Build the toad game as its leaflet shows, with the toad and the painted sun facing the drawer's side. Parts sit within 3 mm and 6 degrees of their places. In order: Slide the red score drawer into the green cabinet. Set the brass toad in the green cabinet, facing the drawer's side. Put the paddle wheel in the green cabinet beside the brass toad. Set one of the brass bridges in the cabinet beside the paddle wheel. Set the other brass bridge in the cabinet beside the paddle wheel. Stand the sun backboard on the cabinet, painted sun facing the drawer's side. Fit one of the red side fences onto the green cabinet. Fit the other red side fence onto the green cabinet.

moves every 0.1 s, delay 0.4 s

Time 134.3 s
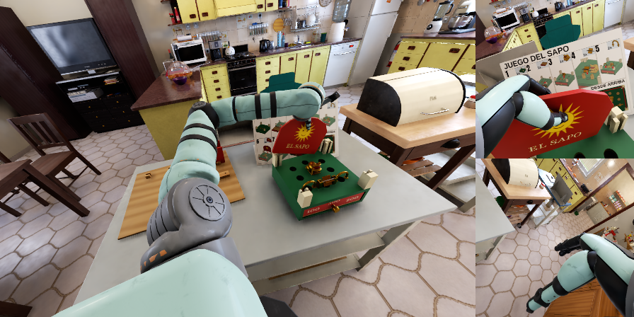C540 R600510244500600500590500544081t513490603i518589604m503590605e578493163 L557579387545588515531500405003t513471604i517456605m504454605e469547357 E564536

L501494499504503489500
L500500499505503486500
L500503499506504486500
L500502498505504488500
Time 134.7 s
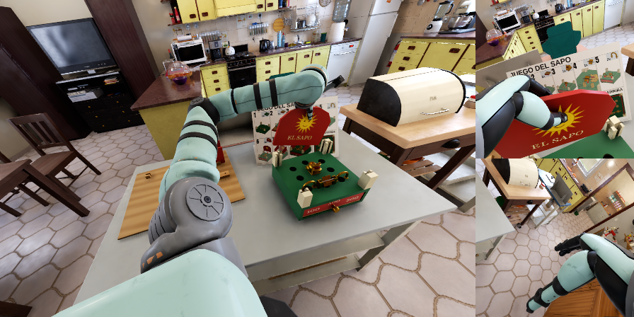C540 R600510244500600500590500544081t513490603i518589604m503590605e578493163 L557568387546588515531500405003t513471604i517456605m504454605e470544357 E564536

L500501498504503491500t499485494
L500500498502501495500
hold
hold
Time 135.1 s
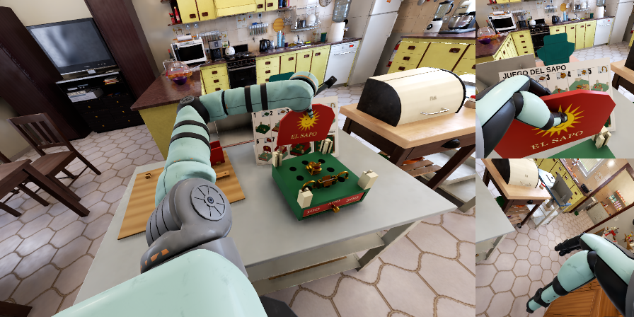C540 R600510244500600500590500544081t513490603i518589604m503590605e578493163 L558568388564575519526502403003t512471604i517456605m504454605e461542355 E564536

hold
L499498499498497500500
L500499499497494501500
L501499499496493502500
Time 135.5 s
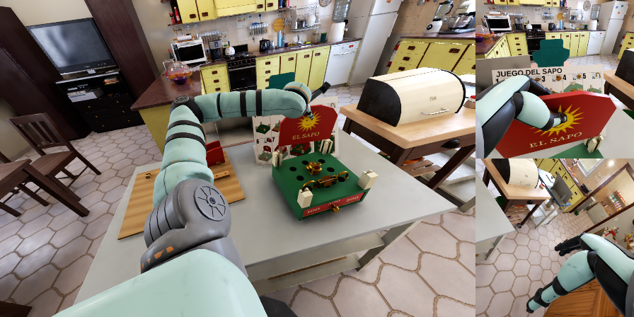C540 R600510244500600500590500544081t513490603i518589604m503590605e578493163 L558569388569570519524503403003t511471604i517456605m504453605e459541355 E564536

L501499499496493503500
L500499499497494503500
L500499498497495502500
hold
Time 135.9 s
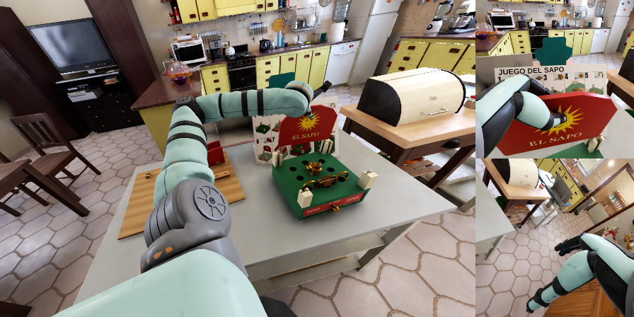C540 R600510244500600500590500544081t513490603i518589604m503590605e578493163 L558569388567571521530500405003t511471604i517456605m504453605e463543356 E564536

hold
L499497499500499500500t502485495
hold
hold
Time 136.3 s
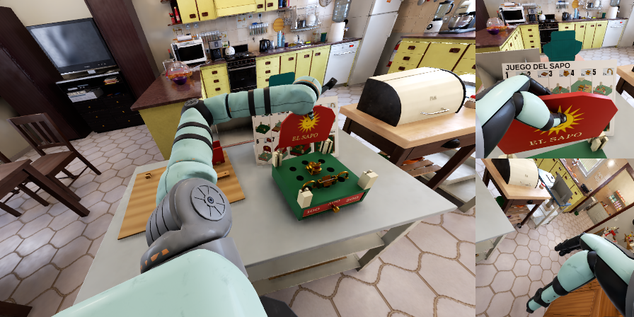C540 R600510244500600500590500544081t513490603i518589604m503590605e578493163 L558570388563575522538496407003t511471604i517456605m504453605e466545356 E564536

L500498497499499501500
L500499497498498501500
L499502498499498501500
L499506498
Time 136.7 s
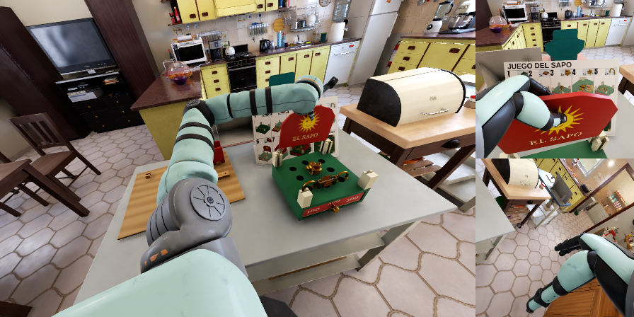C540 R600510244500600500590500544081t513490603i518589604m503590605e578493163 L559570388562575523539495408003t511471604i517456605m504453605e467545356 E564536

L499507498
L499506498
L499503498
hold
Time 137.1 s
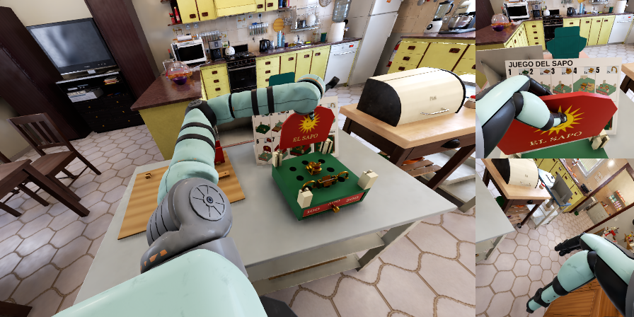C540 R600510244500600500590500544081t513490603i518589604m503590605e578493163 L559571388561576523541494409003t511471604i517456605m504453605e468546357 E564536

hold
hold
L501497499
L502498500500501500500
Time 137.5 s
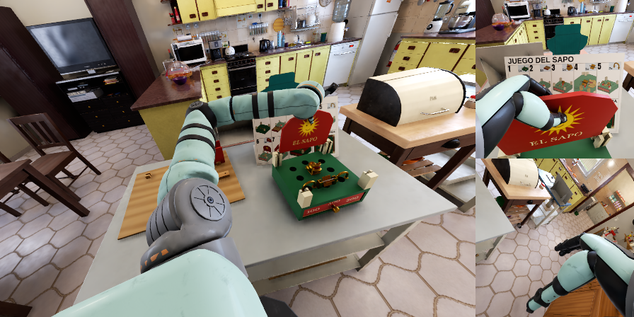C540 R600510244500600500590500544081t513490603i518589604m503590605e578493163 L559574388561576523541494409003t511471604i517456605m504453605e468547357 E564536

L501499499
L500500499
L499501498
L499502498
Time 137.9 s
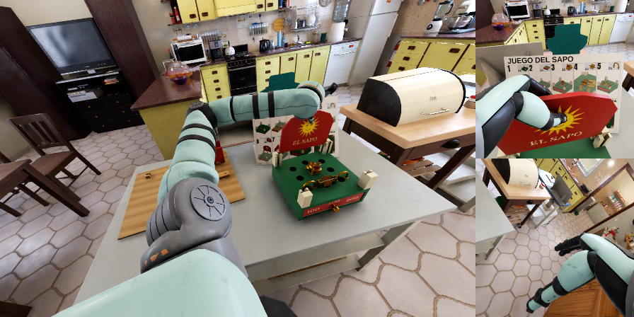C540 R600510244500600500590500544081t513490603i518589604m503590605e578493163 L559574388561576522541494409003t511471604i517456605m504453605e468547357 E564536

L498503498501500499500
L497504498501500497500
L496504498
L496503498500500498500
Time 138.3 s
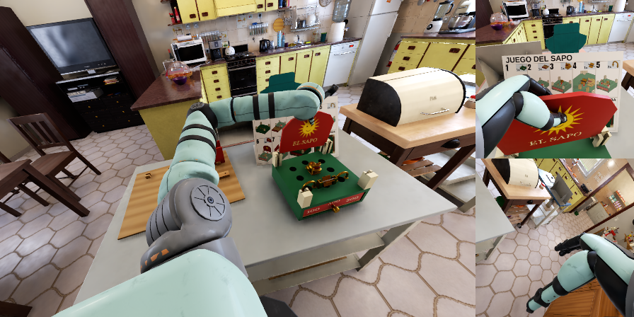C540 R600510244500600500590500544081t513490603i518589604m503590605e578493163 L559576388561576522540494409003t511471604i517456605m504453605e468548357 E564536

L498501498
L499499498
hold
hold
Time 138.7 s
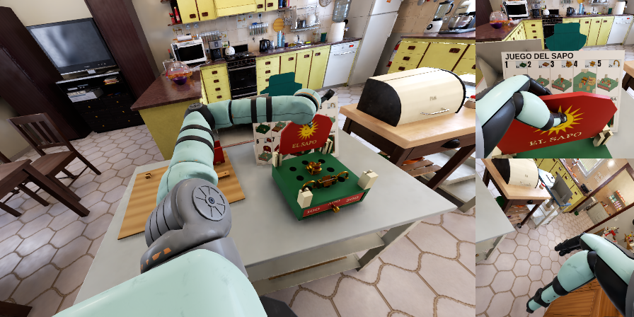C540 R600510244500600500590500544081t513490603i518589604m503590605e578493163 L558578388563574523540494409003t511471604i517456605m504453605e466548357 E564536

L497499498501500498500
L496502498501501497500
L496502498501501497500e495504499
Re501500501 L496503498501500497500e496512500
L497506498t503485495i500510496m500505497e498516501
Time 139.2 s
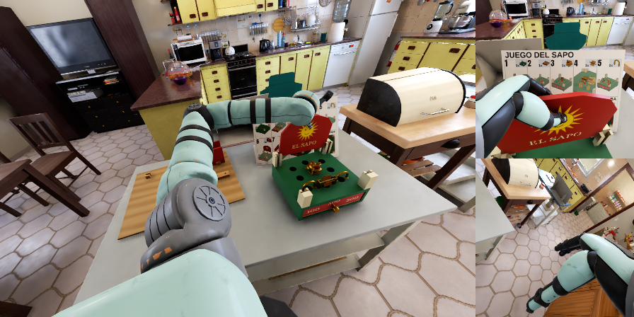C540 R600510244500600500590500544081t513490603i518589604m503590605e578493163 L558579388564574523540493409003t511471604i517456605m504453605e465548357 E564536

Re501504502 L499510498500500499500e500516501
L500509499e500512500
L499508498e501511500
L497510497e502512500
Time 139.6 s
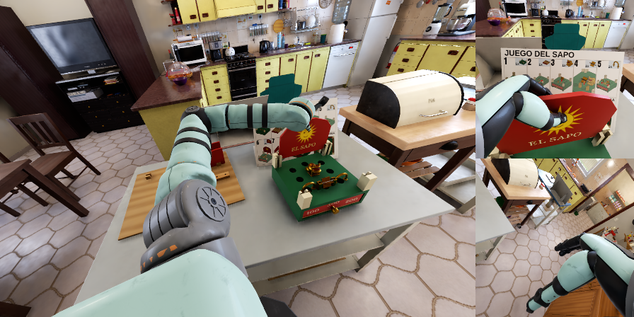C540 R600510244500600500590500544081t513490603i518589604m503590605e579494163 L557582388567570523539493408003t511471604i517456605m504453605e463552357 E564536

L499506498
L500502499
hold
hold
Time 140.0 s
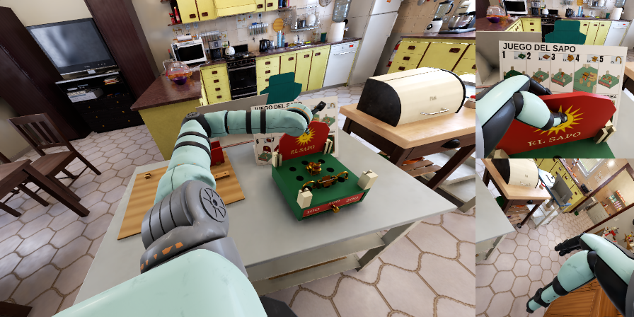C540 R600510244500600500590500545081t513490603i518589604m503590605e578493163 L557586387568570523539493408003t512471604i517456605m503453605e462554356 E564536

hold
L499498498t502488496i500507497m500504498
Lt501496499i500503499m500501500
Lt500501500i500499500m500499500
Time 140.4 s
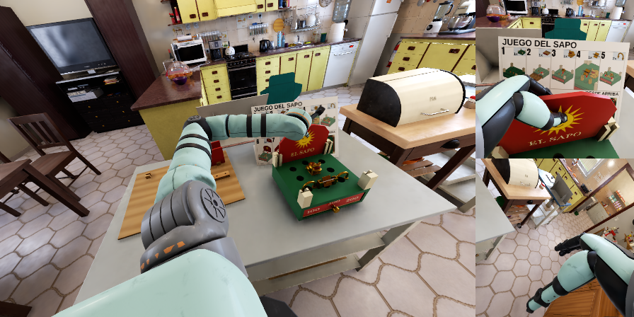C540 R600510244500600500590500544081t513490603i518589604m503590605e578493163 L557588387568570523539493408003t512471604i517456605m503453605e462557356 E564536

Lt500501500i500499500m500499500
Lt500502500i500498500m500498500
Lt500502500i500498500m500497500
Lt500505500i500493500m500494500
Lt500508500i500488500m500491500
Lt501506500
hold
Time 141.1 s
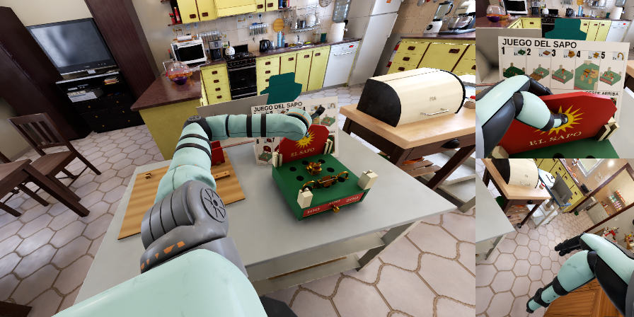C540 R600510244500600500590500544081t513490603i518589604m503590605e578493163 L557588387568570523539493408007t512473605i517454605m503451605e462557356 E564536

hold
hold
L499496499
L499487499
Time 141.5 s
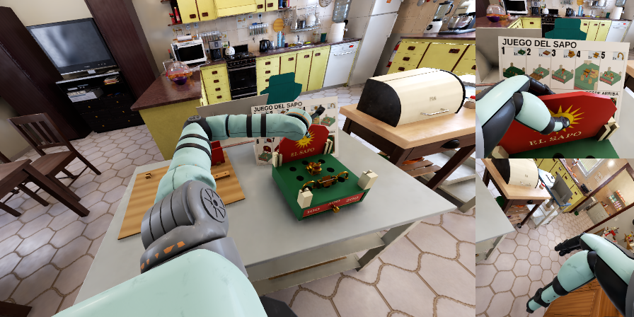C540 R600510244500600500590500544081t513490603i518589604m503590605e578493163 L557588387568570523539493408023t512479605i517444605m503443605e462557356 E564536

L500476499
L500465498
L499459498
L499465499
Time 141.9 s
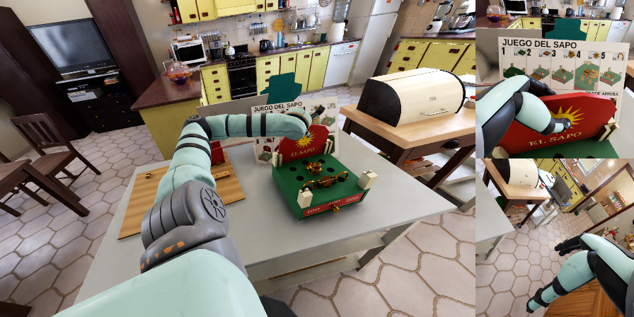C540 R600510244500600500590500544081t513490603i518589604m503590605e578493163 L557586388568570523539493408026t513480605i517441605m503442605e462556356 E564536

L499476499
L500487499
hold
hold
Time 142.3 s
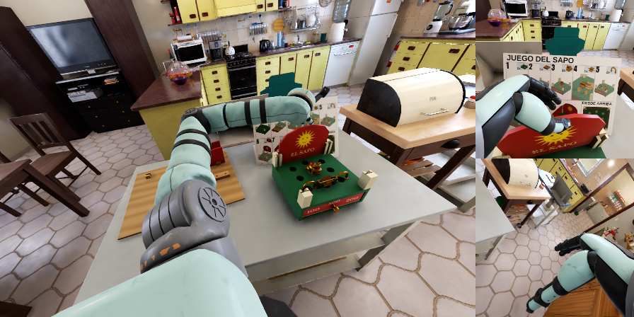C540 R600510244500600500590500544081t513490603i518589604m503590605e578493163 L557573387568570523539493408026t513480605i517441605m503442605e463551356 E564536

L499498498
L497498499500500501500
L486500503499500504500
L473502508498501507500
L459505512498501508500
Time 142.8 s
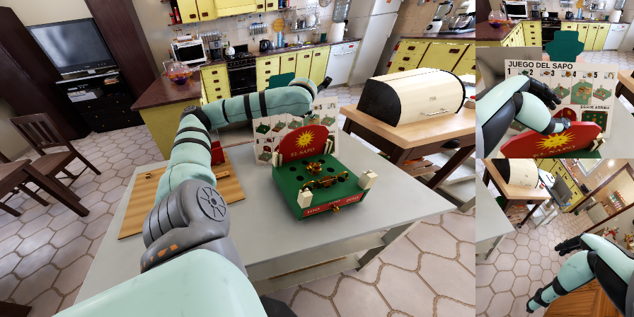C540 R600510244500600500590500544081t513490603i518589604m503590605e578493163 L557569388568570523539493408026t513480605i517441605m503442605e463549356 E564536

L451506515498501507500
L449506515498502508500e478427464
L449505514497502510500e489440465
L449505516497501510500
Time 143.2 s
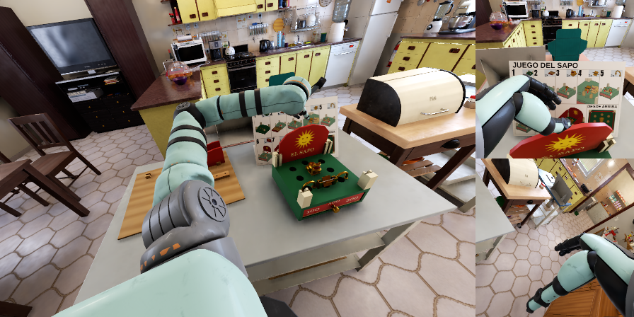C540 R600510244500600500590500544081t513490603i518589604m503590605e578493163 L551570390564574522539493408026t513480605i517441605m503442605e458544355 E564536

L449505517497501510500
L448507517497502510500
L448507517498502510500
L448506516498501510500
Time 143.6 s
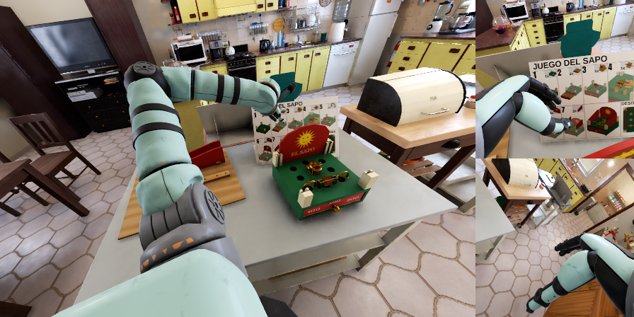C540 R600510244500600500590500544081t513490603i518589604m503590605e579493163 L529574397555582518537495407026t513480605i517441605m503442605e448516341 E564536

L448506515497501510500
L449508515497501511500
L450510516498501511500
L451513516498502510500
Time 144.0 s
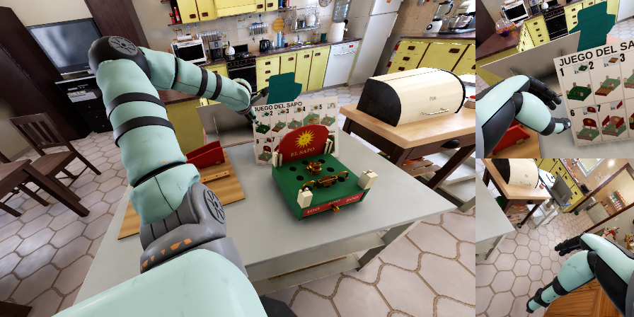C540 R600510244500600500590500544081t513490603i518589604m503590605e578493163 L506578404543589513535497406026t513480605i517441605m503442605e445507332 E564536

L452516516498502510500
L453520515498501510500
L454523514498501509500
L455525514498501509500
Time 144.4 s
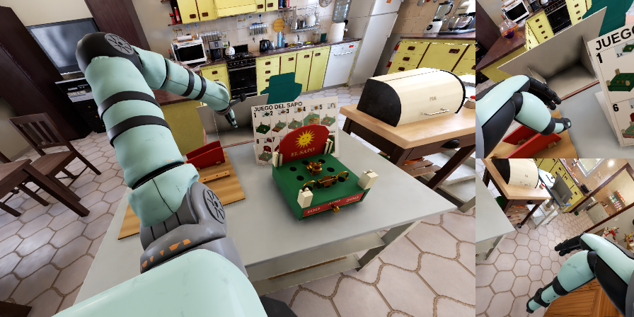C540 R600510244500600500590500544081t513490603i518589604m503590605e579493163 L484582412529595509534498406026t513480605i517441605m503442605e443506330 E564536

L456527513498501509500
L459527512499501509500
L463524512499501508500
L472517509499501506500
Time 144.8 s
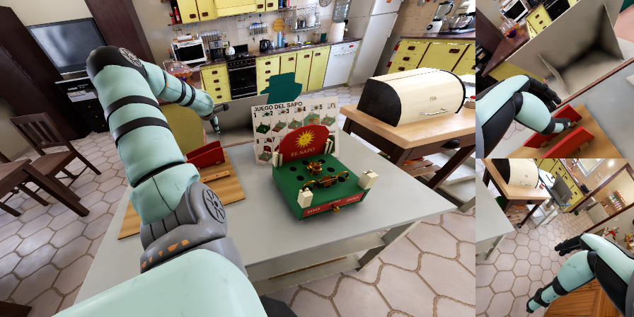C540 R600510244500600500590500544081t513490603i518589604m503590605e579493163 L463592419516599504531499405026t513480605i517441605m503442605e441511334 E564536

L481511505500501504500
L490505502
L497500500500500501500
hold
